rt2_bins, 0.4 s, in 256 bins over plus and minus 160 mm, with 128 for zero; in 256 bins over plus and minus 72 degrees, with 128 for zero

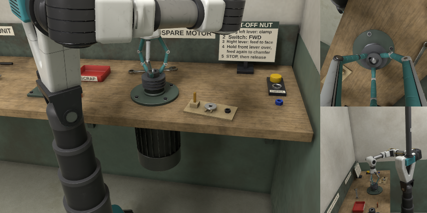R 400 126 98, 1 1 -100, 71 71 1, 42, tips 0 -27 198, 24 15 199, -24 14 199. Base. Camera -168 -813 598, 46 73 -51, 83 -56 -6

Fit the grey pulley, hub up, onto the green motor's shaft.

0 128 127 122 128 128 128 215 128 128 128 128 128 128 128 128 128 128 128 128
